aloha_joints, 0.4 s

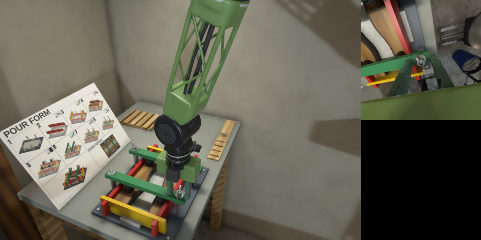R joints -14 54 107 -1 18 80, 812 190 102, 0 -1 -100, -90 -43 0, 44. Torso joints 862. Base. Camera 417 516 663, 66 -55 -51, -65 -76 0
[-0.250, 0.949, 1.874, -0.019, 0.322, 1.389, 0.42, 0.862, 0.000, 0.000, 0.000]

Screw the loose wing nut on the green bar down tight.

[-0.223, 0.927, 1.894, -0.005, 0.318, 1.258, 0.42, 0.862, 0.000, 0.000, 0.000]
